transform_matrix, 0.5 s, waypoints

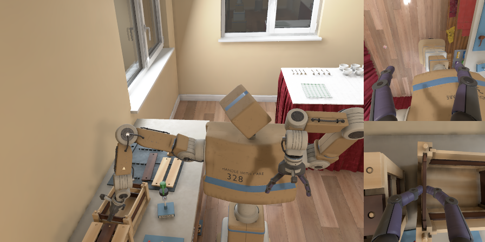R 178 -658 123, -11 -42 -90, -99 11 7, 0, tips 0 -9 144, 0 8 145. L 251 132 439, 0 0 -100, 0 -100 0, 126, tips 0 75 146, 0 -74 147. Base. Camera 1154 -67 1271, -85 -18 -50, -17 98 -6
right matrix: -0.066 -0.992 -0.110 0.178 -0.900 0.106 -0.423 -0.658 0.431 0.071 -0.899 0.123; gripper: 0.000; thumb: 0.000 -0.009 0.144; index: 0.000 0.008 0.145
left matrix: 1.000 0.001 -0.002 0.251 0.001 -1.000 0.000 0.132 -0.002 0.000 -1.000 0.439; gripper: 0.126; thumb: 0.000 0.075 0.146; index: 0.000 -0.074 0.147
base: 0.000 0.000 0.000

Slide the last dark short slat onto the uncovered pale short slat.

right matrix: -0.065 -0.992 -0.110 0.178 -0.901 0.106 -0.422 -0.658 0.430 0.071 -0.900 0.122; gripper: 0.006; thumb: 0.000 -0.012 0.145; index: 0.000 0.011 0.146
left matrix: 1.000 0.001 -0.003 0.251 0.001 -1.000 0.001 0.132 -0.003 -0.001 -1.000 0.439
